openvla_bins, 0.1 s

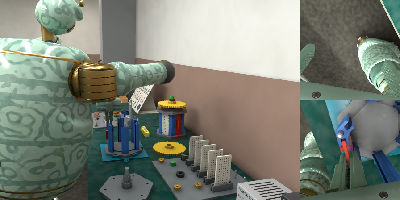R -192 114 1122, -2 98 20, 97 -3 24, 4. L -517 -103 1284, -2 98 20, 83 13 -54, 110. Base. Camera 487, 1 -98 -20

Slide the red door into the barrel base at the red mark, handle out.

129 129 129 128 128 128 0 128 128 128 128 128 128 255 128 128 128
